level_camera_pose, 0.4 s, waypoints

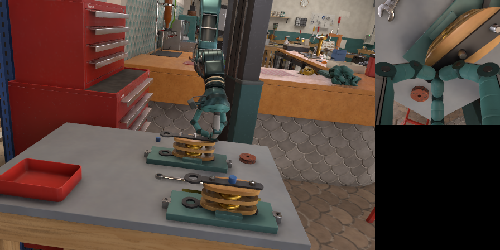R 102 338 874, 0 100 -1, -20 1 98, 8, tips 0 -13 136, 10 6 135, -11 6 136. Base. Camera 1277, 3 33 94, 100 -10 0
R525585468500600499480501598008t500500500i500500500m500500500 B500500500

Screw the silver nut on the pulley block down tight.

R525585468500600500423500564015t500497500i504502500m496502500
